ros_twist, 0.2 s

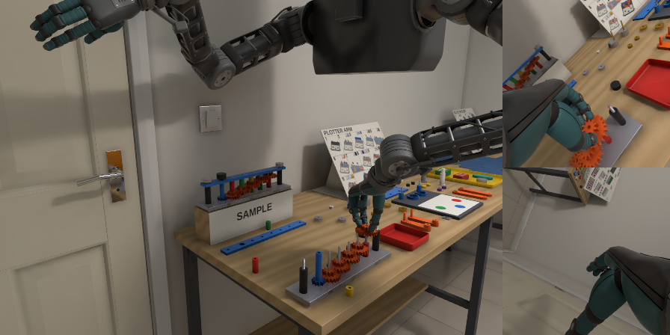R 744 -135 534, 53 -72 -44, 75 64 -15, 96, tips 15 -12 123, 21 106 124, 4 106 125, -13 107 122. L 173 128 102, 0 0 -100, 34 94 0, 21, tips 15 -28 125, 24 -65 126, 6 -63 125, -10 -42 57. Base. Camera 923 579 451, -62 -75 -23, -77 64 -2

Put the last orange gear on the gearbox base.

right_twist: {linear: {x: 0.000, y: 0.000, z: 0.000}, angular: {x: 0.00, y: 0.00, z: 0.00}}
right_gripper: {position: 0.096}
right_thumb: {thumb_x: 0.000, thumb_y: 0.000, thumb_z: 0.000}
right_index: {index_x: 0.000, index_y: 0.000, index_z: 0.000}
right_middle: {middle_x: 0.000, middle_y: 0.000, middle_z: 0.000}
right_ring: {ring_x: 0.000, ring_y: 0.000, ring_z: 0.000}
left_twist: {linear: {x: -0.001, y: -0.001, z: -0.025}, angular: {x: 0.00, y: 0.00, z: -0.07}}
left_gripper: {position: 0.006}
left_thumb: {thumb_x: 0.000, thumb_y: 0.000, thumb_z: 0.000}
left_index: {index_x: 0.000, index_y: 0.000, index_z: 0.000}
left_middle: {middle_x: 0.000, middle_y: 0.000, middle_z: 0.000}
left_ring: {ring_x: 0.000, ring_y: 0.000, ring_z: 0.000}
cmd_vel: {linear: {x: 0.000, y: 0.000}, angular: {z: 0.00}}
